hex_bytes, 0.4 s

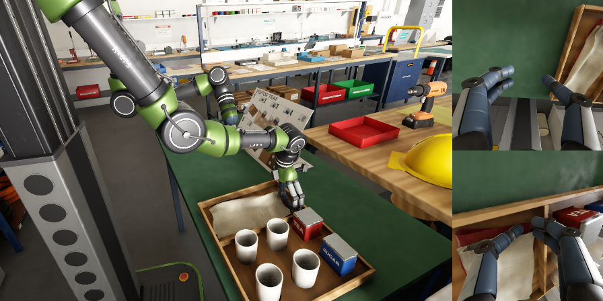R 193 550 614, 18 88 -43, 34 -47 -82, 14, tips 0 -15 145, 12 15 147, -12 15 147. L -5 412 827, 0 100 0, 39 0 -92, 45, tips 0 31 145, 12 -30 147, -12 -31 147. Base. Camera 579, -2 47 88, 100 4 0

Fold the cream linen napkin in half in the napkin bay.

7FC8087F2800800800DED8007F1804800800800800800800800800800800800800A54800800800800800800800800800800800800
